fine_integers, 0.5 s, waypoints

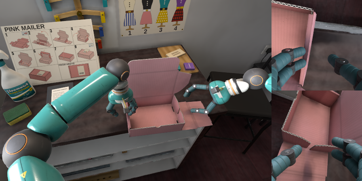R 496 -149 115, 23 71 -67, 90 10 42, 50, tips 0 -34 145, 12 33 147, -12 33 146. L 523 134 89, 2 -2 -100, -6 100 -3, 37, tips 0 28 146, 12 -27 146, -12 -26 146. Base. Camera 139 172 662, 64 -15 -75, -21 -98 1
49631,-14900,11499,-15942,-21179,-11161,5006,0,-3411,14509,1152,3325,14699,-1151,3285,14630,52285,13440,8900,-944,31186,-396,3692,0,2764,14559,1151,-2696,14642,-1152,-2580,14646,0,0,0

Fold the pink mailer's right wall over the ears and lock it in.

48340,-17731,10485,-17362,-19388,-10999,5030,0,-3442,14514,1152,3314,14706,-1152,3344,14626,52512,12363,10004,-928,31413,58,5942,0,3364,14559,1152,-3296,14642,-1151,-4701,14859,41,39,-1
